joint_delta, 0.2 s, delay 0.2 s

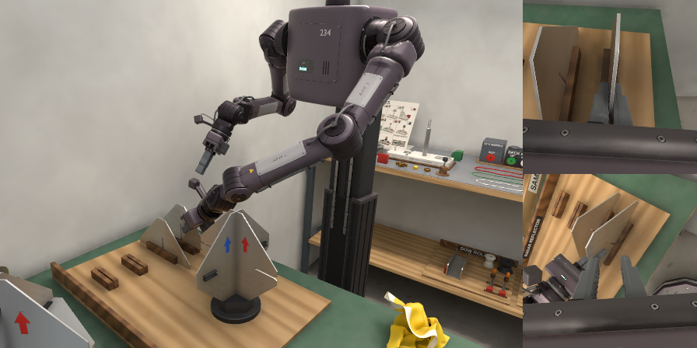R joints -36 22 -2 134 -9 -62 -102, 388 -231 240, 57 -1 -82, -62 -66 -42, 26. L joints 43 2 -81 48 -29 3 -150, 479 -173 86, 11 -72 -68, -99 -14 -1, 3. Torso joints 940. Base. Camera 1026 764 634, -63 -70 -33, -75 66 2

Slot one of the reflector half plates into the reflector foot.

R500500501500499500500500 L507525508554488477517497 B500500500
